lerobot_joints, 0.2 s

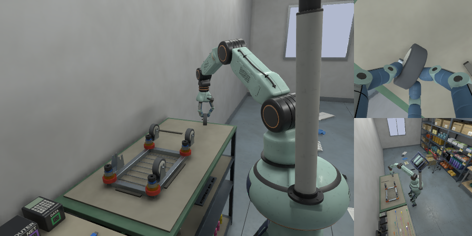R joints 48 51 66 5 59 -68, 416 -480 119, 0 0 -100, 96 29 0, 21, tips 0 -25 147, 12 10 144, -12 10 144. Torso joints 301. Base. Camera 15 852 607, 38 -86 -34, -92 -39 -4
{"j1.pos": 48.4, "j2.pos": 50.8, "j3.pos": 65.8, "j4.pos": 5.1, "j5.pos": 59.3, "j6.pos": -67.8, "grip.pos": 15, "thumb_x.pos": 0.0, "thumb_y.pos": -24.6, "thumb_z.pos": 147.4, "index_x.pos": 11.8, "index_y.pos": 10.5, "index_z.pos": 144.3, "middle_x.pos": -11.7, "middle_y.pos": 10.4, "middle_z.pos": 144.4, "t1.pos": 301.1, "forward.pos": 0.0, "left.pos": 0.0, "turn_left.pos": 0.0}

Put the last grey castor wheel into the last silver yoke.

{"j1.pos": 44.3, "j2.pos": 46.5, "j3.pos": 72.2, "j4.pos": 5.1, "j5.pos": 57.5, "j6.pos": -62.4, "grip.pos": 5, "thumb_x.pos": 0.0, "thumb_y.pos": -4.4, "thumb_z.pos": 138.3, "index_x.pos": 10.6, "index_y.pos": -4.3, "index_z.pos": 140.1, "middle_x.pos": -10.5, "middle_y.pos": -5.4, "middle_z.pos": 139.4, "t1.pos": 301.1, "forward.pos": 0.0, "left.pos": 0.2, "turn_left.pos": 0.0}
